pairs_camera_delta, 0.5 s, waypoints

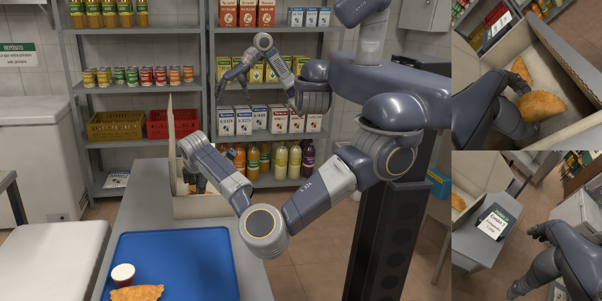R 29 -208 1324, 0 91 40, -99 5 -10, 96, tips 15 -12 123, 21 106 124, 4 106 125, -13 107 122, -28 104 102. L -76 136 1053, 1 92 39, 11 38 -92, 53, tips 14 -13 124, 24 -81 125, 7 -81 125, -10 -42 56, -22 -42 51. Base. Camera 1496, 0 -91 -41

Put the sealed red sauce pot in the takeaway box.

R: position x=+0 y=+0 z=+0 rotation rx=+0.1 ry=+0.0 rz=+0.1 thumb thumb_x=+0 thumb_y=+0 thumb_z=+0 | L: position x=+0 y=+0 z=+0 rotation rx=+0.1 ry=+0.0 rz=+0.0 grip=+14 thumb thumb_x=+1 thumb_y=+8 thumb_z=+0 index index_x=+0 index_y=-7 index_z=+0 middle middle_x=+0 middle_y=-7 middle_z=+0 ring ring_x=+0 ring_y=+1 ring_z=+8 little little_x=+0 little_y=+3 little_z=+6 | base forward=+0 left=+0 turn_left=+0.0
